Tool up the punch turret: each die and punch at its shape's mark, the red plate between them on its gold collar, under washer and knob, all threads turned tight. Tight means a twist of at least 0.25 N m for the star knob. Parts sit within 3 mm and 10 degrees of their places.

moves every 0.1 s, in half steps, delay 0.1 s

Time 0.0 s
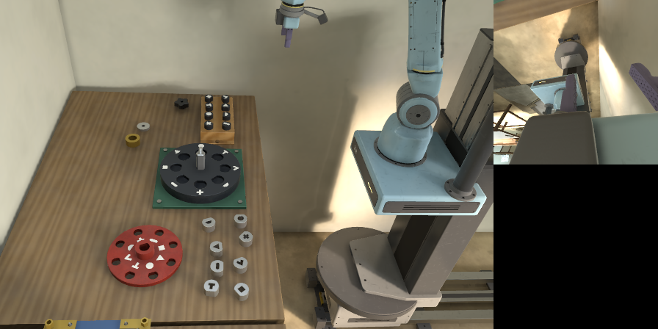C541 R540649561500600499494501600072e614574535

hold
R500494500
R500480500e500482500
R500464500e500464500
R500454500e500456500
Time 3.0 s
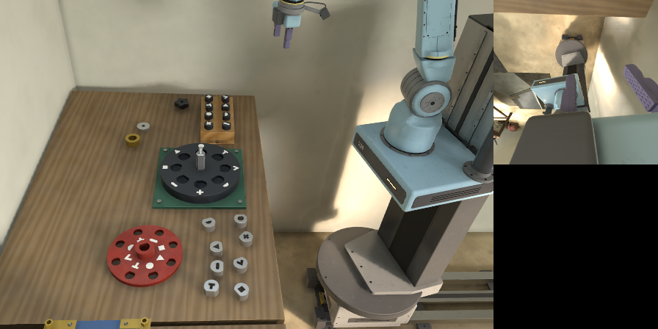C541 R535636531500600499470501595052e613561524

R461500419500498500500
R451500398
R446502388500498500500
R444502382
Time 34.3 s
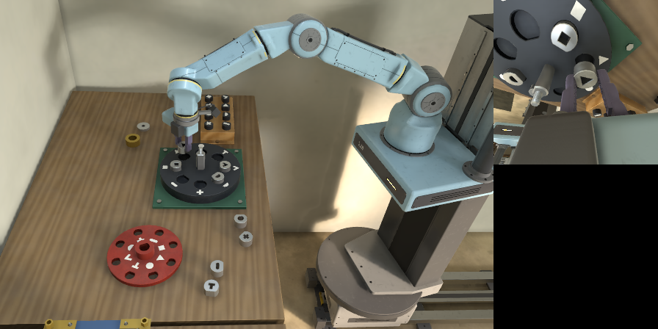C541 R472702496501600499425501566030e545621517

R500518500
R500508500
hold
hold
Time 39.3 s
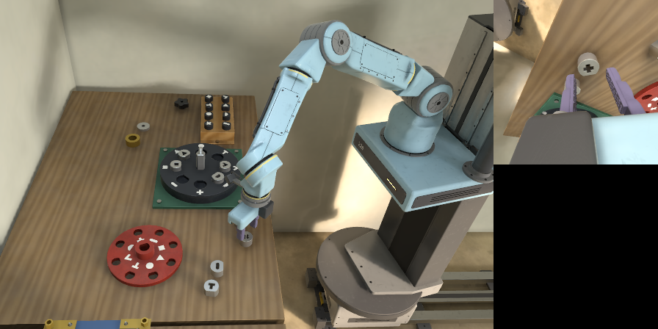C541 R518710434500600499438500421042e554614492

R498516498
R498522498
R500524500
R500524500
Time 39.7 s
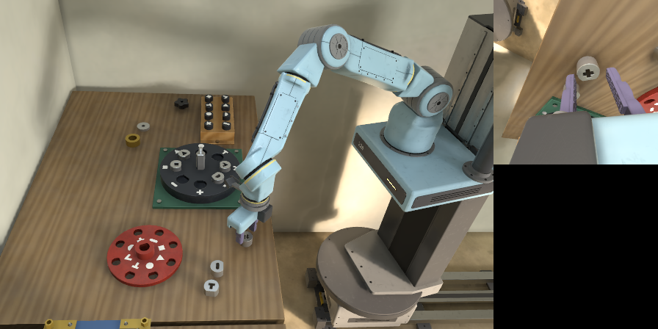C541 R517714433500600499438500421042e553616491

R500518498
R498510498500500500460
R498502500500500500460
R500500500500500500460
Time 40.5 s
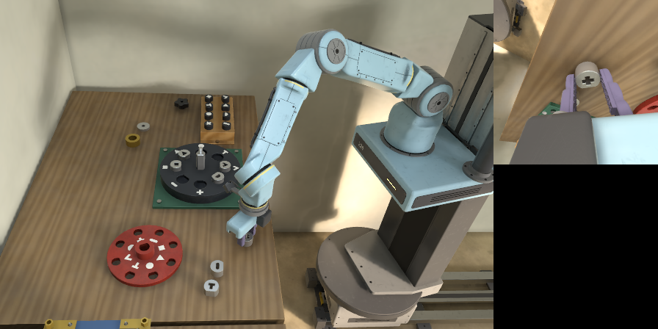C541 R517717433500600499438500421033e552618490

R498488502500502500500
R492470508500506500500
R477444529500520500500
R456426554500536500500
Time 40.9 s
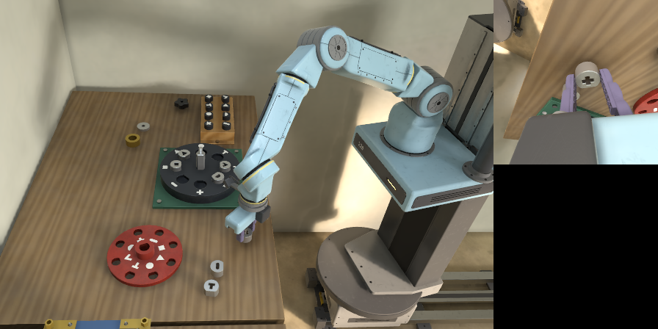C541 R515710436500600499433500426033e553614492

R435438580500552500500
R421464597500564500500
R415486605500568500500
R417496603500568500500
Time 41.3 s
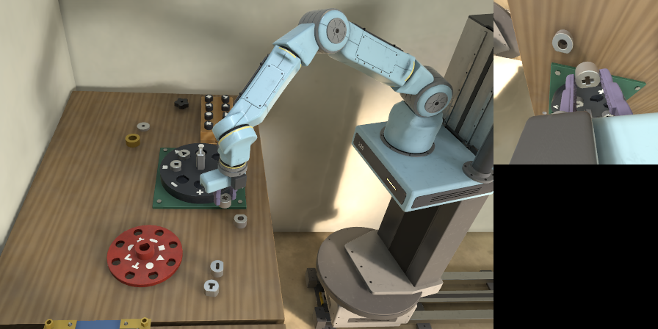C541 R499701456500600499407500463033e552610503

R433502582500556500500
R450506560500540500500
R471510533500522500500
R488516514
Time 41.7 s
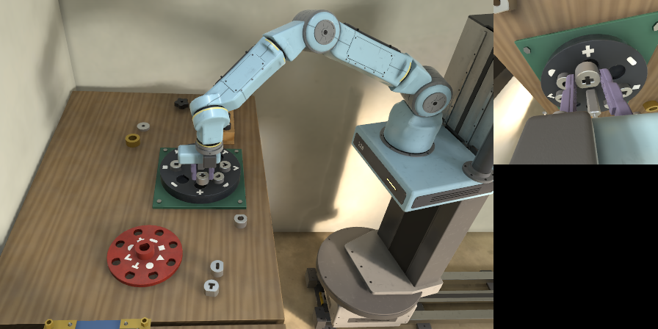C541 R487702469501600499400501494033e549614509

R498514502
R500508500502500502500
hold
hold
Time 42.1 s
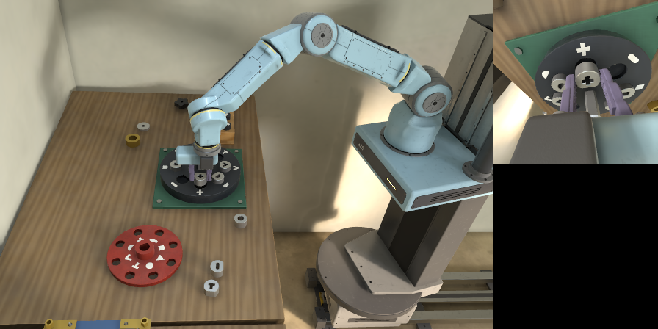C541 R487705470500600500400500494033e549615508

hold
R500502502
R500506502500502500500
R500514502
R500522502
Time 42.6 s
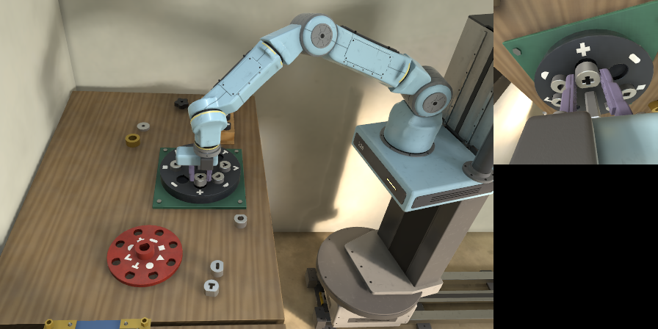C541 R487706470500600500400500495033e548616508

R500520500
R500514500e494510508
R500506500e496506508
hold
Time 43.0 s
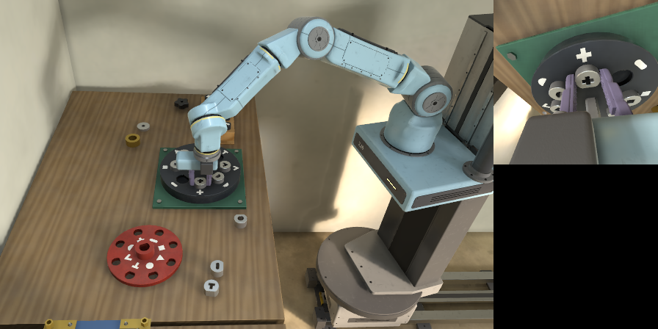C541 R487709470500600499400500495033e547618509

hold
R502502500500500498510
R502502500500500500506
R500502500500500500500
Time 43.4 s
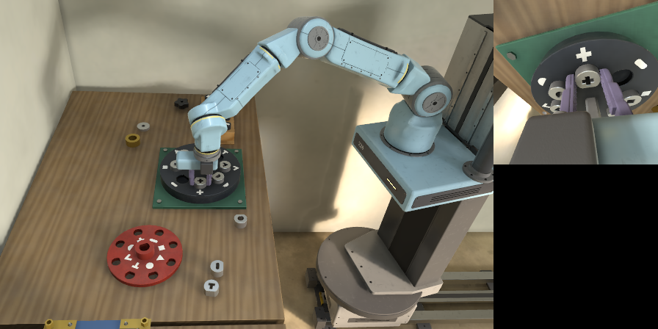C541 R487709470500600499400500495039e547618509

hold
R500494500
R502482500
R506470490
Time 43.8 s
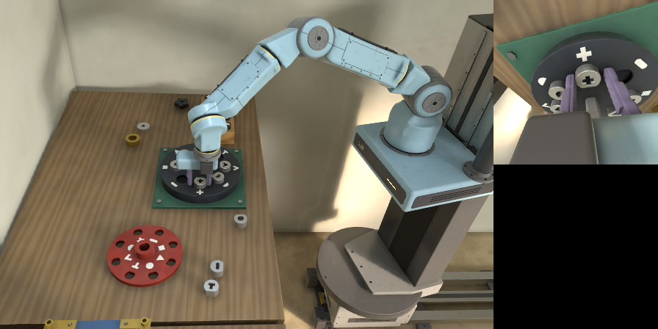C541 R487708470500600499400500495039e548617509

R509462474
R512470446
R517484415500502500500
R524496391
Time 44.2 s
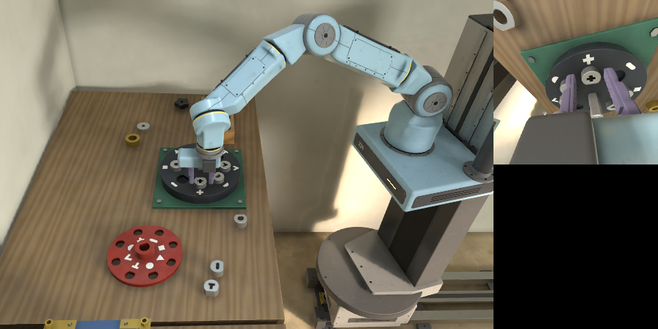C541 R490701459500600499400500496039e550615502

R528500383500502500500
R528502381500502500500
R526502379500502500500
R526504377500502500500
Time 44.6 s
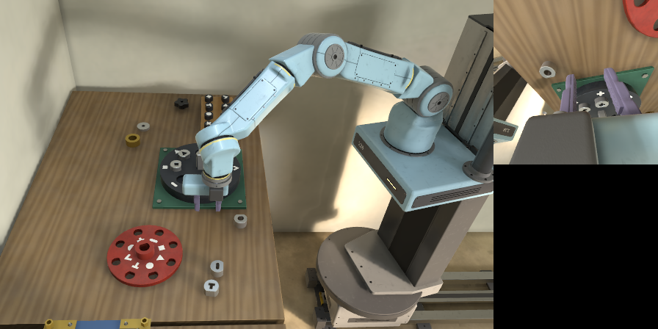C541 R496702433501600499400501497039e553622484

R526508381500502500500
R524516395500502502500
R519524417500502502500
R512528446
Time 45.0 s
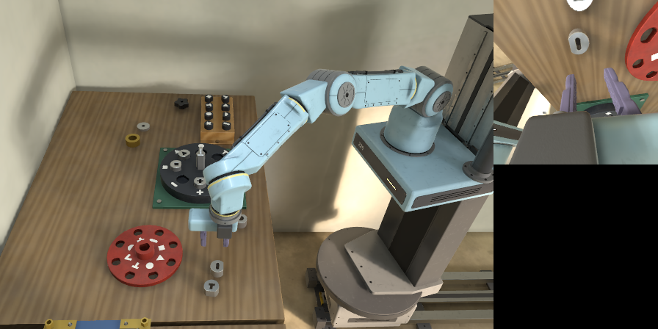C541 R502705410500600500400500499039e558636467

R505530472
R502522492
R500512498
R500506500
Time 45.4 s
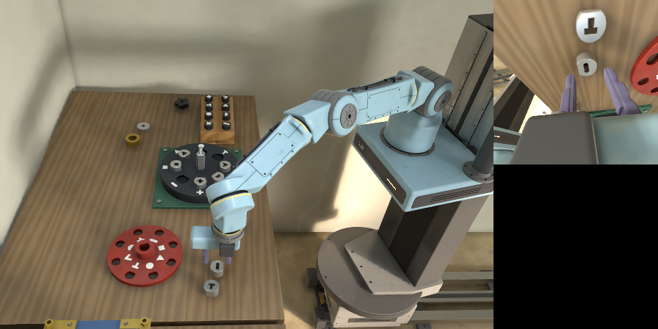C541 R502709407500600499400500499039e559642463

hold
hold
hold
hold
R498502500
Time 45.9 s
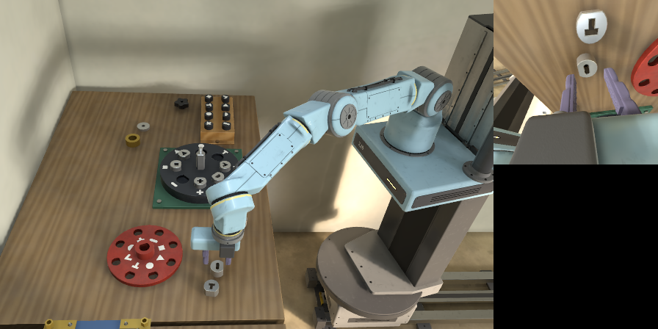C541 R502710407500600499400500499039e559642463

R498506502500502500500
R498514502
R498518502
R498522500
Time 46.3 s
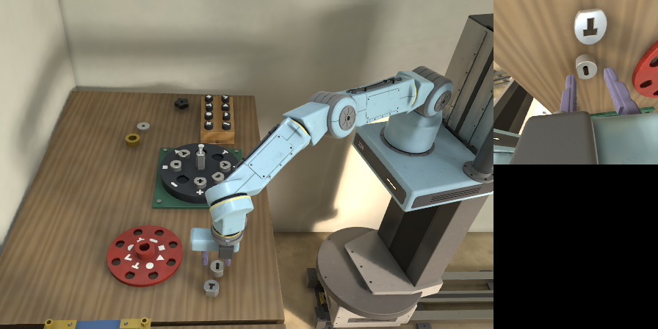C541 R502712407500600499400500500039e559644463

R500522500
R500518500
R498510500500500500461
hold
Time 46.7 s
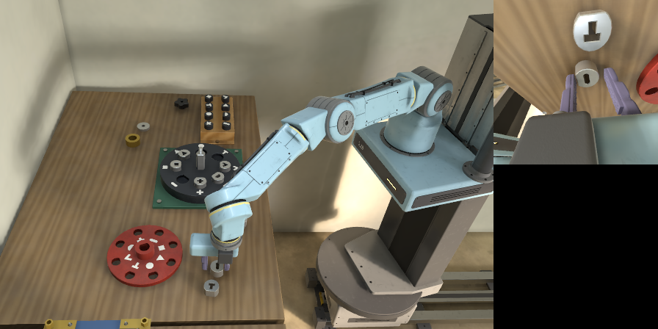C541 R502716407500600499400500500038e558647463

hold
hold
hold
hold
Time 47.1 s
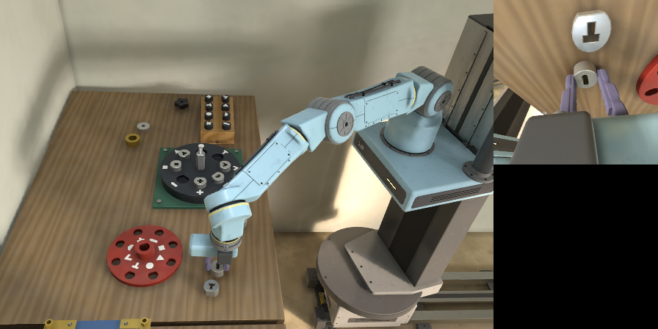C541 R501716407500600499400500500030e558647463

R500498500
R498486502
R496470510500496500500
R485444535500488500500
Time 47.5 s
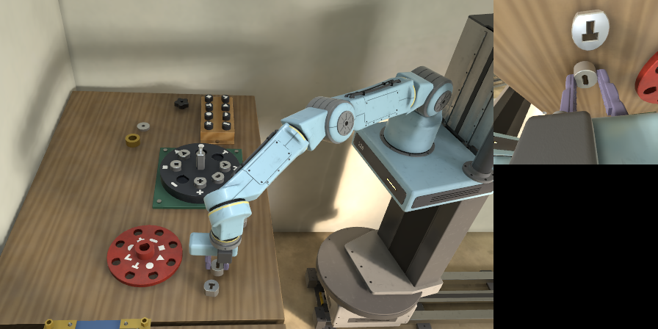C541 R501713408500600499400500499029e558644464

R474428563500478500500
R461440593500468500500
R454466614500462500500e465442591
R450486624500458498500
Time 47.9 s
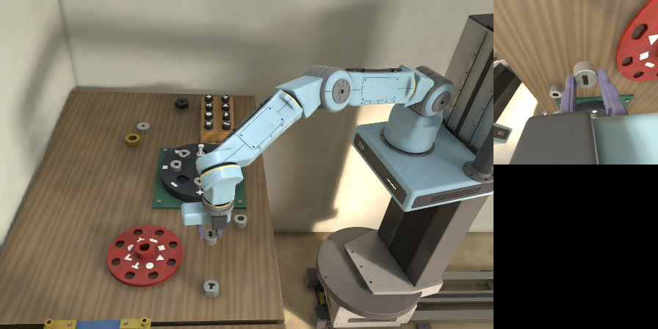C541 R493702426500600499403500477029e553630479

R448494626500458498500
R450498622500458500500
R448500624500456500500
R450500624500458500500
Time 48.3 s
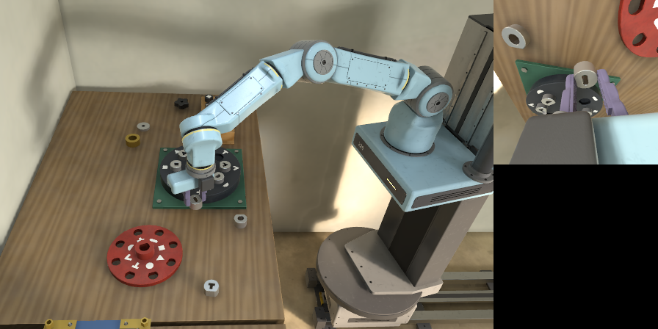C541 R482701454500600499416500446029e547626498

R454500616500460500500
R461500595500466500500
R470506569500476500500
R485512537502486500500
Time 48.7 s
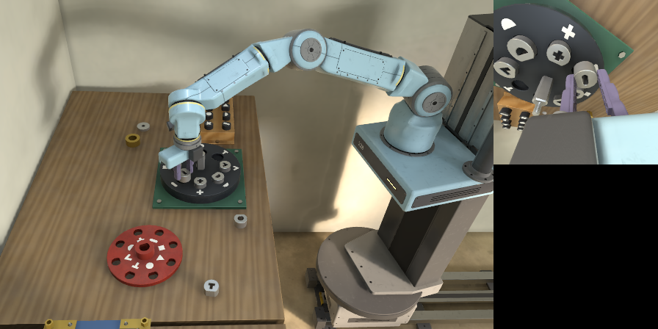C541 R473702475500600499432499427029e544627510

R494514514
R498512500
R500510498
hold
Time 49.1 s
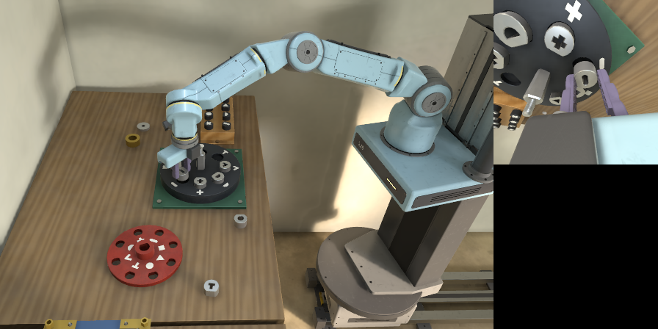C541 R473704477500600500433500426029e543629510

hold
hold
R500502502
R500506504
R500514504
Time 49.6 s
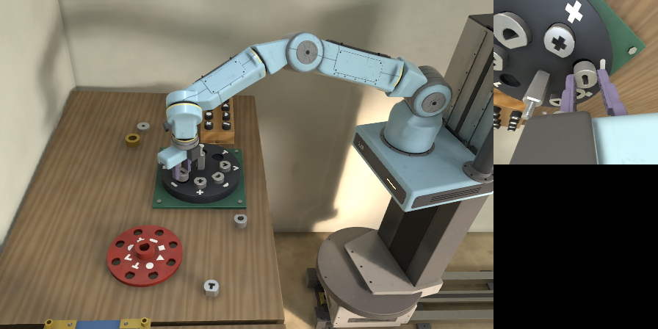C541 R473705477500600500433500426029e543629511

R502520502
R502518500
R500512500
R500506500
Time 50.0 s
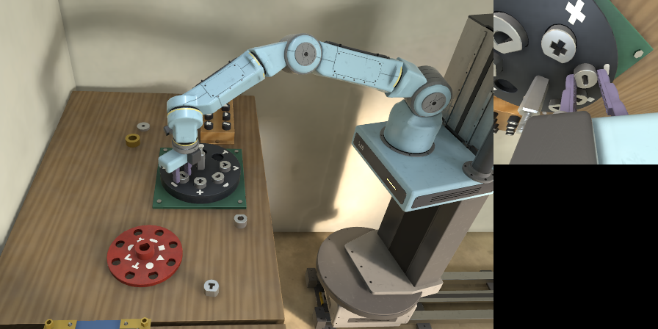C541 R473709477500600500433500426029e542631511

hold
hold
R500506500500500500510
R500506500500500500506
hold
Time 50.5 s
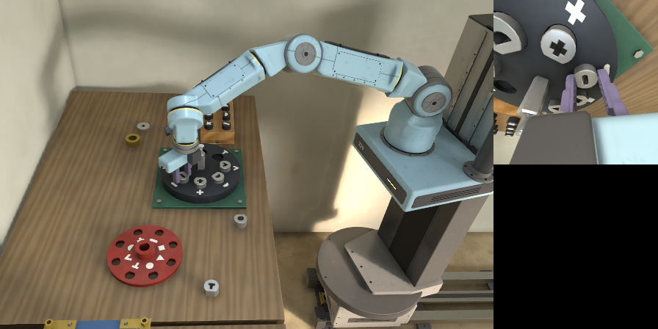C541 R473709477500600499433499426036e542631511

hold
R502492500
R502480500
R504470492500498500500
